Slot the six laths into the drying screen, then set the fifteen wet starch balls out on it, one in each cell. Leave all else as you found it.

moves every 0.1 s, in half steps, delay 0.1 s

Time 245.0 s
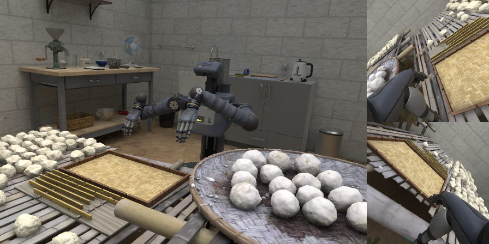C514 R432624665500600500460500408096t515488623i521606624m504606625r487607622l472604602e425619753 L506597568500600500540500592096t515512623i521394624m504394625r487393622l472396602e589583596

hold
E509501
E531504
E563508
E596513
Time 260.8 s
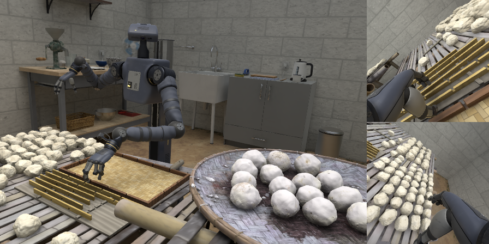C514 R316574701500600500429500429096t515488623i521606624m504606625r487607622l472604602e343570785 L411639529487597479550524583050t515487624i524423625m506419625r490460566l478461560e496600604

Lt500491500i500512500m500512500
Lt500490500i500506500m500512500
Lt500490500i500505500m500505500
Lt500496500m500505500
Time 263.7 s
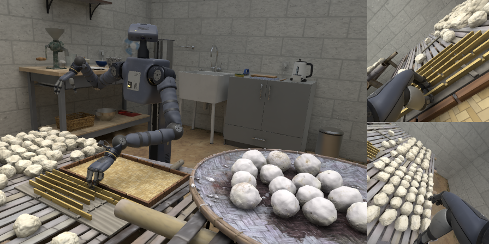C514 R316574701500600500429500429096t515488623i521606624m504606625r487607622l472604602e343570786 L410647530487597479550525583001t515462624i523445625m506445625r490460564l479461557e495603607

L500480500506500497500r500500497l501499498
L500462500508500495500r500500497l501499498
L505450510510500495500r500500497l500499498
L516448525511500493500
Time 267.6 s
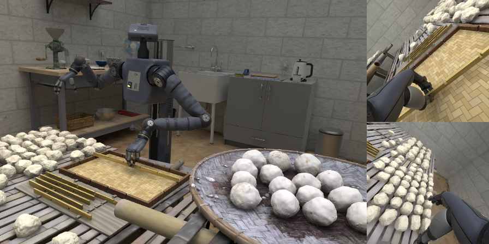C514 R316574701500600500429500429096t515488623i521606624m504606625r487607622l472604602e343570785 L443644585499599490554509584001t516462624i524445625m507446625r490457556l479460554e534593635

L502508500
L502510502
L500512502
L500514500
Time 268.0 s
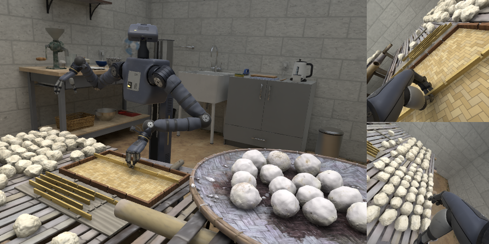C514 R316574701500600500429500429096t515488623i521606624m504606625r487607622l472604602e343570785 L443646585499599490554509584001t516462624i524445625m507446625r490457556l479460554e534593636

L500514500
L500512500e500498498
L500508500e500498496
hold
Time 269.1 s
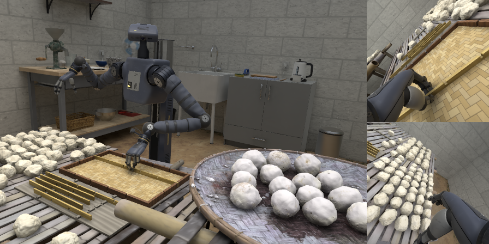C514 R316574701500600500429500429096t515488623i521606624m504606625r487607622l472604602e343570785 L443649585499599490554509584004t515464624i524444625m507445625r490457556l478460554e533594636

Lt500503500
Lt500502500m500496500r500501501l501500501
Lr500502504l501501503
L500496500i500499500l501502503
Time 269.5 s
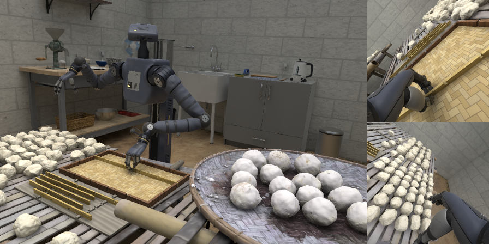C514 R316574701500600500429500429096t515488623i521606624m504606625r487607622l472604602e343570785 L443649585499599490554509584010t515466624i524441625m506441625r490457556l478460554e533594636

L500478500r500502507l501502503
L498458498t500501500l500501502
L487440483498500502500r500500504l500500502
L471434461496500504500r500500502
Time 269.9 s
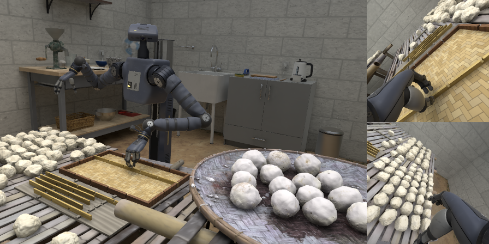C514 R316574701500600500429500429096t515488623i521606624m504606625r487607622l472604602e343570785 L442643585499599490554509584012t515467624i524440625m506440625r490460563l479462558e534593635

L450458431496500504500r500500502
L432484408494500505500l500499501
L423496397493498507500e421532435
L421498397493498509500e419528441
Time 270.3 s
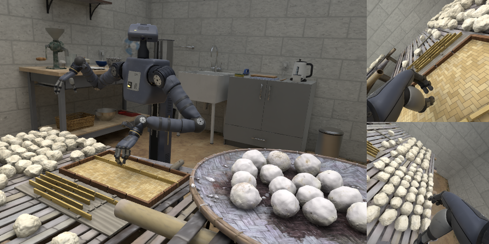C514 R316574701500600500429500429096t515488623i521606624m504606625r487607622l472604602e343570785 L430635569495599486553515583012t515467624i524440625m506440625r490460565l478461559e525596623

L421498397491498509500e416524447
L422500399491500507500
L423500397491500507500
L424502399491498509500
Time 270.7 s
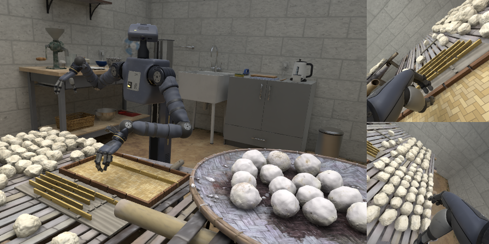C514 R316574701500600500429500429096t515488623i521606624m504606625r487607622l472604602e343570785 L413635546490598480551522583012t515467624i524440625m506439625r490460566l478461559e507601611

L431508412491498507500
L444518429494500505500
L466528455495500506500
L486532481
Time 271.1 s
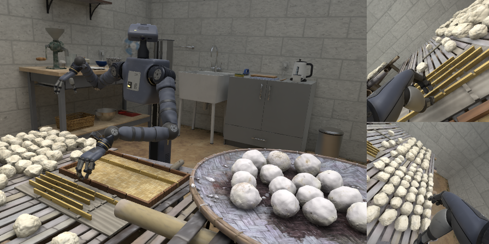C514 R316574701500600500429500429096t515488623i521606624m504606625r487607622l472604602e343570785 L400637528486596476550528582012t515467624i524440625m506439625r490460566l478461560e488602603

L496522496
L500508500
hold
hold
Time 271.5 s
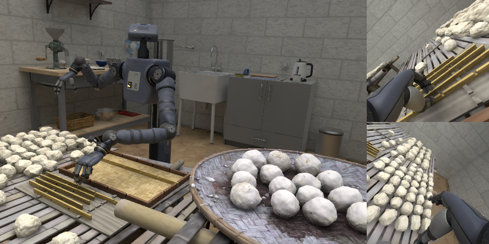C514 R316574701500600500429500429096t515488623i521606624m504606625r487607622l472604602e343570785 L399640527485596475549529582012t515467624i524440625m506439625r490460566l478461560e485603603

hold
L500512500
L500522500
L500524500
L500520500
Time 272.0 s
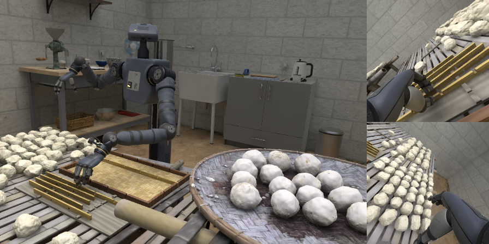C514 R316574701500600500429500429096t515488623i521606624m504606625r487607622l472604602e343570785 L399643527485596475549529582012t515467624i524440625m506439625r490460566l478461560e485603604

L500518500
L500514500
L500508500
hold
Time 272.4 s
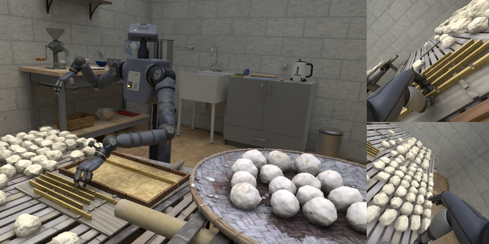C514 R316574701500600500429500429096t515488623i521606624m504606625r487607622l472604602e343570785 L399647527485596475549529582012t515467624i524440625m506439625r490460566l478461560e484604605

hold
hold
Lt500495500i500503501m500505500
hold
Lt500495500i499504500m500505500
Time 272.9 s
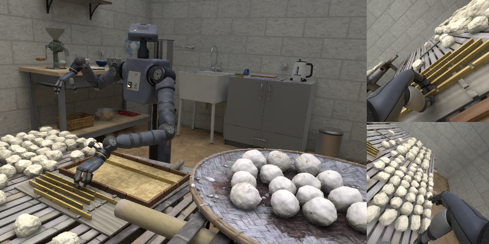C514 R316574701500600500429500429096t515488623i521606624m504606625r487607622l472604602e343570785 L399647527485596475549529582009t515465624i524441626m506442625r490460566l478461560e484604605

Lt500495500i499506500m500505500
Lt499500500i500506500m500501500
hold
Lt500493497i499503498m500504498
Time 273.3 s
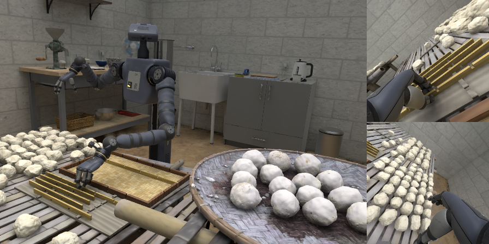C514 R316574701500600500429500429096t515488623i521606624m504606625r487607622l472604602e343570785 L399647527485596475549529582004t515464625i524446627m507445626r490460566l478461560e484604605

Lt501485495i498504497m499506497r500500497l501500498
Lt502482494i498505497m499507497
Lr500500497l501500497
L500488498502500498500r500500497
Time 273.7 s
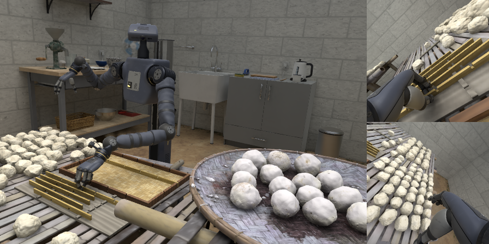C514 R316574701500600500429500429096t515488623i521606624m504606625r487607622l472604602e343570785 L399647527485596475549529582001t515462624i524446625m506446625r490460563l479461558e484604605

L498468498506500495500t502485495i499507498l500500498
L503452506513500493500m500507496r500500497l500500498
L516448525515500491500
L532458553513500491500i498507497r500500497l500499498e543488494
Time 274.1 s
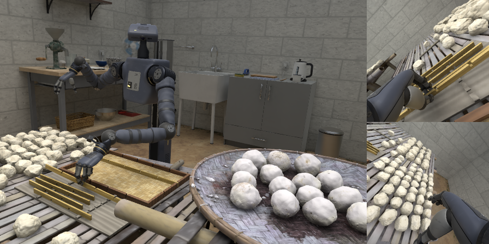C514 R316575701500600500429500429096t515488623i521606624m504606625r487607622l472604602e343570785 L399640528489598482550522584001t515462624i524446626m506446625r490460560l479460555e484602602

L549480583511500493500
L562496600m499507497r500499498l500499498
L565502606506500497500
L561504602506500497500
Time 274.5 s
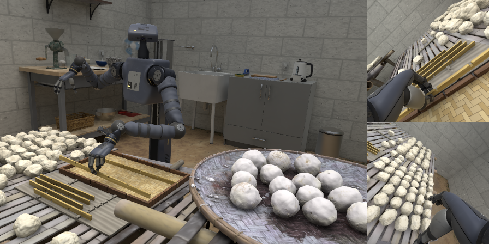C514 R316574701500600500429500429096t515488623i521606624m504606625r487607622l472604602e343570785 L411636546493599487551515585001t515462624i524446625m507446625r491459558l479459553e497602605

L556506593506500497500r499499499l500499498
L546512574
L528522547
L514524523r500499499
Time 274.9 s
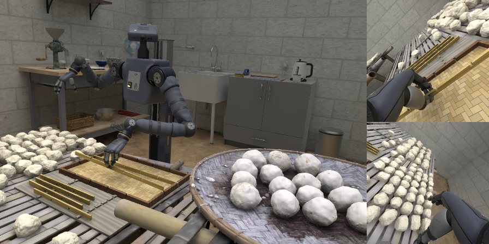C514 R316574701500600500429500429096t515488623i521606624m504606625r487607622l472604602e343570785 L421638564494599490551511585001t515462624i524446625m506446625r490458557l478458551e512601615

hold
L502504500502500498500
hold
L500500500
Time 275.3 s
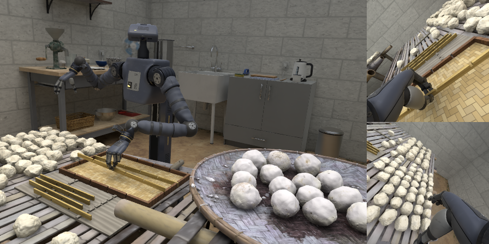C514 R316574701500600500429500429096t515488623i521606624m504606625r487607622l472604602e343570785 L423640566495599491551510585001t515462624i524446625m506446625r490458556l478458551e514601618

Lr500499500l501501502
hold
hold
Ll501500502
hold
Ll501501502
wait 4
L500502502496500500500
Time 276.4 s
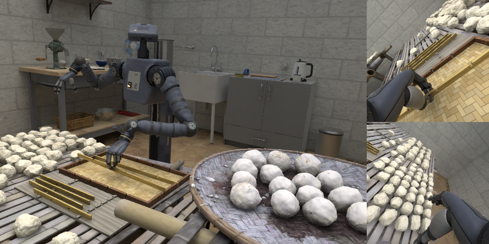C514 R316574701500600500429500429096t515488623i521606624m504606625r487607622l472604602e343570785 L422640566495600491551510585001t515462624i524446625m506446625r490457556l479460554e514601618

L500506504494500497500
L502506504494500495500
L502506502494500495500
L500508500
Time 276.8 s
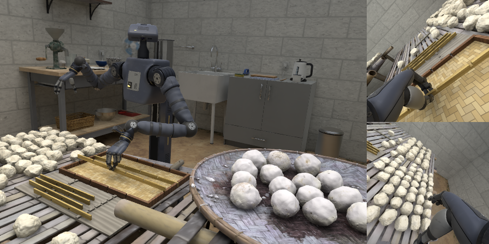C514 R316574701500600500429500429096t515488623i521606624m504606625r487607622l472604602e343570785 L423641566497599488551512585001t515462624i524446625m506446625r490457556l479460554e514602619

L498510498
L498510498
L498508498
L498506498
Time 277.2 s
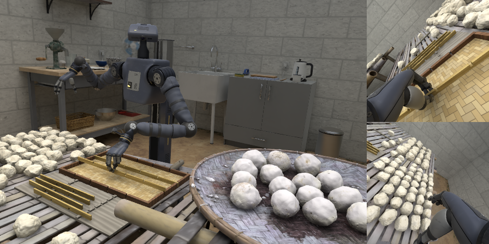C514 R316574701500600500429500429096t515488623i521606624m504606625r487607622l472604602e343570785 L423643566498599487552512585001t515462624i524446625m506446625r490457556l479460554e513603620

L498506498
L500508500
L502510502
L502512502
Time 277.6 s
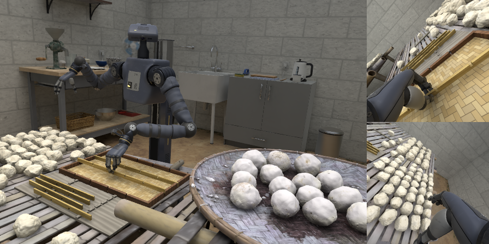C514 R316574701500600500429500429096t515488623i521606624m504606625r487607622l472604602e343570785 L422645566498599487552513585001t515462624i524446625m506446625r490457556l479460554e513603620

L500514500
L500514500
L500512500
L500508500e500498498
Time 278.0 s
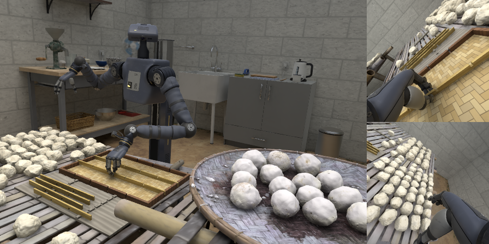C514 R316574701500600500429500429096t515488623i521606624m504606625r487607622l472604602e343570785 L422648566498599487552513585001t515462624i524446625m506446625r490457556l479460554e513604621

Le500498496
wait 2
Lt501489496i499505498m500505497l500501501
Lt500496499i500502499m500502499
Lt500501500i500499500m500499500l500499500
Lt500502500i500498500m500498500l500499499
Lt500503500i500497500m500497500
